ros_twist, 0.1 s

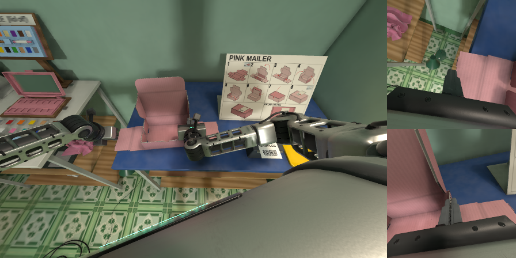R 474 -133 835, 89 -21 -40, -23 -97 0, 2. L 524 223 794, 37 -9 -93, -23 -97 0, 0. Base. Head -19 55. Camera 107 -24 1312, 54 -19 -82, -33 -95 0

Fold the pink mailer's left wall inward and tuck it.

right_twist: {linear: {x: 0.000, y: 0.000, z: 0.000}, angular: {x: 0.00, y: 0.00, z: 0.00}}
right_gripper: {position: 0.000}
left_twist: {linear: {x: 0.001, y: 0.000, z: 0.020}, angular: {x: 0.00, y: 0.00, z: 0.00}}
left_gripper: {position: 0.000}
cmd_vel: {linear: {x: 0.000, y: 0.000}, angular: {z: 0.00}}
head: {pan: 0.00, tilt: 0.00}
